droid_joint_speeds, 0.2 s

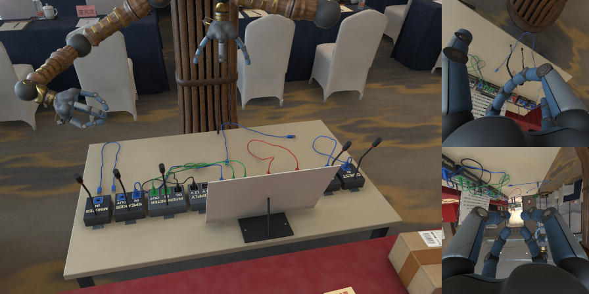R joints 92 61 -84 78 125 -97 -133, 530 -527 254, 10 90 -42, -59 40 70, 37, tips 0 -28 179, 29 0 179, 0 29 179, -29 0 179. L joints 24 88 -80 138 96 -99 100, 382 -4 383, 0 0 -100, -97 24 0, 0, tips 0 6 162, 116 0 177, 0 -8 162, -115 0 177. Torso joints 383. Base. Camera 1774 -275 965, -79 15 -60, 19 98 0

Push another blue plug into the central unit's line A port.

[0.00, 0.00, 0.00, 0.00, 0.00, 0.00, 0.00, 0.81, 0.000, 0.000, 0.000, 0.000, 0.000, 0.000, 0.000, 0.000, 0.000, 0.000, 0.000, 0.000, 0.00, 0.00, 0.00, 0.00, 0.00, 0.00, 0.00, 1.00, 0.000, 0.000, 0.000, 0.000, 0.000, 0.000, 0.000, 0.000, 0.000, 0.000, 0.000, 0.000, 0.000, 0.000, 0.000, 0.00]
